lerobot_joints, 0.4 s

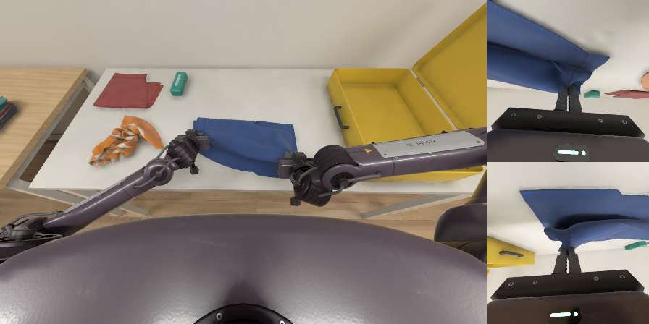R joints 90 54 -122 143 -49 -76 158, 404 -161 109, 79 0 -61, 0 100 1, 4. L joints 11 52 -46 122 8 -59 58, 522 177 68, 79 0 -62, 0 100 0, 3. Torso joints 691. Base. Head 0 62. Camera 119 0 603, 47 0 -88, 0 -100 0
{"right_j1.pos": 90.5, "right_j2.pos": 53.7, "right_j3.pos": -122.4, "right_j4.pos": 142.7, "right_j5.pos": -49.3, "right_j6.pos": -76.2, "right_j7.pos": 157.8, "right_grip.pos": 3, "left_j1.pos": 11.0, "left_j2.pos": 51.6, "left_j3.pos": -46.2, "left_j4.pos": 121.8, "left_j5.pos": 7.6, "left_j6.pos": -59.3, "left_j7.pos": 57.9, "left_grip.pos": 2, "t1.pos": 691.3, "forward.pos": 0.0, "left.pos": 0.0, "turn_left.pos": 0.0, "pan.pos": 0.0, "tilt.pos": 62.0}

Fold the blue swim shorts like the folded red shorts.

{"right_j1.pos": 96.6, "right_j2.pos": 40.6, "right_j3.pos": -138.2, "right_j4.pos": 139.4, "right_j5.pos": -44.7, "right_j6.pos": -79.7, "right_j7.pos": 169.4, "right_grip.pos": 0, "left_j1.pos": 11.2, "left_j2.pos": 52.7, "left_j3.pos": -50.4, "left_j4.pos": 121.4, "left_j5.pos": 13.5, "left_j6.pos": -57.9, "left_j7.pos": 55.6, "left_grip.pos": 1, "t1.pos": 691.7, "forward.pos": 0.1, "left.pos": 0.0, "turn_left.pos": 0.0, "pan.pos": 0.0, "tilt.pos": 62.0}
